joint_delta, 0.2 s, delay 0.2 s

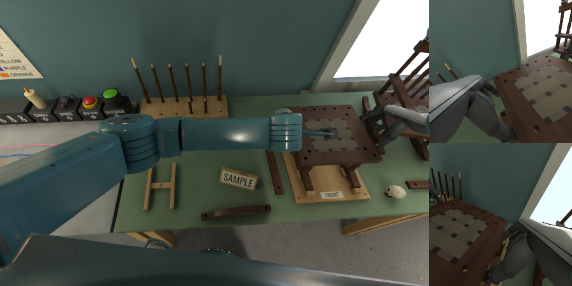R joints 44 68 -50 81 105 -43 -9, 511 -387 926, -7 42 -90, 99 17 0, 51, tips 13 2 125, 14 92 125, 6 44 71. L joints 62 -6 -84 80 16 -76 106, 479 -168 925, 7 -41 -91, -98 -18 0, 53, tips 11 -1 124, 14 -93 125, 6 -43 71. Torso joints 356. Base. Camera 122 8 1399, 54 6 -84, 12 -99 0

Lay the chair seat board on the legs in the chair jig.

R501443527347556452357501t502499500i501501500m500500500 L499405475324496589506499t503500500i501500500m500500501 B500500500
